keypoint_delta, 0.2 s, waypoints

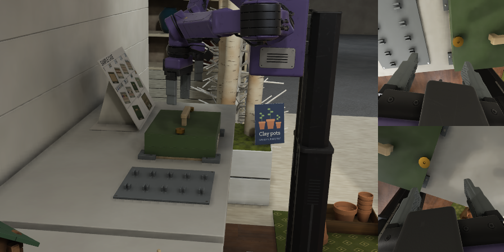R 19 329 1808, -1 100 -1, -45 1 89, 80. L -26 328 1434, -1 100 1, 41 -1 91, 80. Base. Camera 533, 0 28 96, 100 -2 0

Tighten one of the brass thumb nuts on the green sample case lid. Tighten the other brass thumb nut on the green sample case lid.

R501484510501501502501500502 L498485490501501497501500497 B500500500
